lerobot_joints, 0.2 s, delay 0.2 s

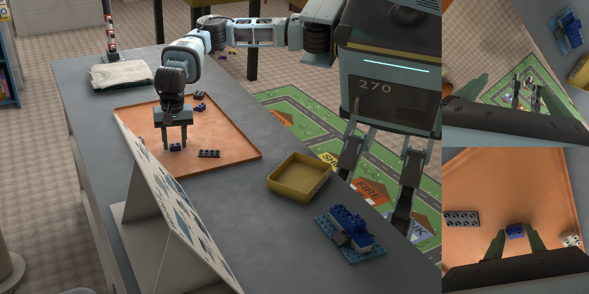R joints 105 79 -78 92 87 -84 -25, 475 -537 23, 0 0 -100, 61 -79 0, 43. L joints 151 48 -94 117 -66 97 -110, 428 204 235, 0 0 -100, 0 -100 0, 110. Torso joints 311. Base. Camera 1453 130 780, -74 -39 -55, -46 89 0
{"right_j1.pos": 105.4, "right_j2.pos": 79.1, "right_j3.pos": -78.0, "right_j4.pos": 91.5, "right_j5.pos": 86.7, "right_j6.pos": -84.2, "right_j7.pos": -25.3, "right_grip.pos": 39, "left_j1.pos": 150.9, "left_j2.pos": 48.2, "left_j3.pos": -93.6, "left_j4.pos": 117.1, "left_j5.pos": -65.8, "left_j6.pos": 96.6, "left_j7.pos": -110.2, "left_grip.pos": 100, "t1.pos": 310.6, "forward.pos": 0.0, "left.pos": 0.0, "turn_left.pos": 0.0}

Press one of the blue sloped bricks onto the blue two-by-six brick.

{"right_j1.pos": 105.4, "right_j2.pos": 79.1, "right_j3.pos": -78.0, "right_j4.pos": 91.5, "right_j5.pos": 86.7, "right_j6.pos": -84.2, "right_j7.pos": -25.3, "right_grip.pos": 4, "left_j1.pos": 150.9, "left_j2.pos": 48.2, "left_j3.pos": -93.6, "left_j4.pos": 117.0, "left_j5.pos": -65.8, "left_j6.pos": 96.6, "left_j7.pos": -110.2, "left_grip.pos": 100, "t1.pos": 310.6, "forward.pos": -0.1, "left.pos": 0.0, "turn_left.pos": 0.0}
